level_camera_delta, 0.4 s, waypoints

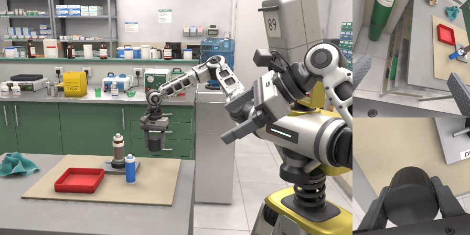R -90 490 1326, 0 100 0, -97 0 23, 56. L 111 187 652, -73 60 32, 18 -28 94, 110. Base. Camera 603, 0 27 96, 100 0 0

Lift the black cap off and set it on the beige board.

R509560501500544500490 L500500500 B500500500
